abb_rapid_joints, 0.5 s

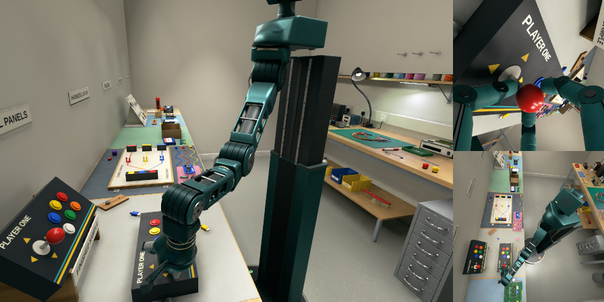R joints -35 43 54 -7 -100 120, 519 178 97, 6 -73 -68, 5 -68 73, 34, tips 0 -24 151, 22 13 152, -23 13 153. Torso joints 753. Base. Camera 639 678 553, -48 -81 -33, -87 50 4
MoveAbsJ [-35.0,42.9,53.7,-6.5,-99.9,119.5], vmax, fine, tool0;
g_MoveTo 34.0;
Set_thumb [0.0,-24.1,151.1];
Set_index [22.1,12.7,152.1];
Set_middle [-22.8,13.2,152.5];
Set_torso [753.0];
Set_base [0.0,0.0,0.0];

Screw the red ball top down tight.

MoveAbsJ [-35.2,19.5,95.0,-7.2,-110.7,59.6], vmax, fine, tool0;
g_MoveTo 47.6;
Set_thumb [0.0,-31.1,152.1];
Set_index [27.4,16.5,152.1];
Set_middle [-28.7,16.0,152.2];
